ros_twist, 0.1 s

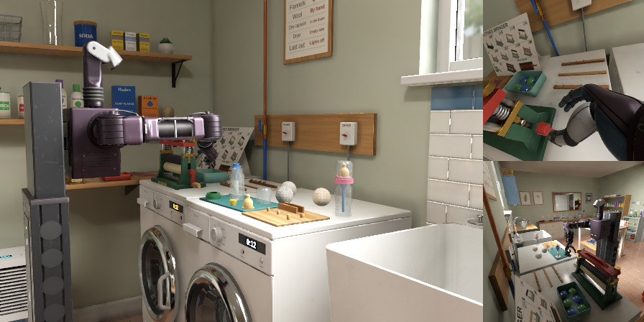R 538 209 985, -20 79 -57, 94 -2 -35, 43, tips 13 12 104, 20 67 106, 6 67 105, -8 33 55, -18 33 50. Base. Camera -276 -1521 1157, 50 86 -9, 86 -50 0

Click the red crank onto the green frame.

twist: {linear: {x: 0.014, y: -0.036, z: 0.043}, angular: {x: 0.00, y: 0.00, z: 0.00}}
gripper: {position: 0.043}
thumb: {thumb_x: 0.000, thumb_y: 0.000, thumb_z: 0.000}
index: {index_x: 0.000, index_y: 0.000, index_z: 0.000}
middle: {middle_x: 0.000, middle_y: 0.000, middle_z: 0.000}
ring: {ring_x: 0.000, ring_y: 0.000, ring_z: 0.000}
little: {little_x: 0.000, little_y: 0.000, little_z: 0.000}
cmd_vel: {linear: {x: 0.000, y: 0.000}, angular: {z: 0.00}}
